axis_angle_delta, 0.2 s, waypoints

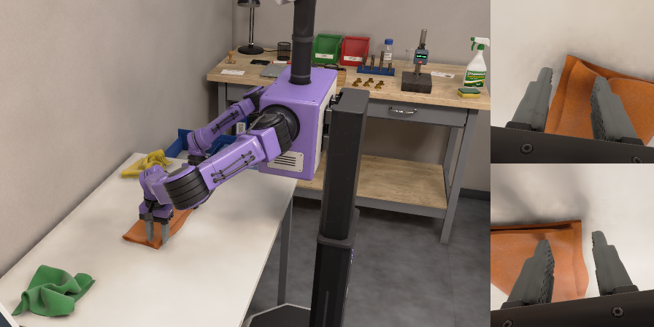R 408 22 181, -1 42 -91, -100 -4 0, 40. L 421 269 177, 1 0 -100, 100 4 1, 40. Base. Camera -253 1504 1159, 27 -85 -46, -95 -31 2

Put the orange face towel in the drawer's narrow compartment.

right position: -0.3 -0.3 2.5; rotation: -0.14 0.19 -0.97 2.1; gripper: 4.3
left position: -0.1 0.1 2.6; gripper: 4.5
base: 0.0 0.0 0.0
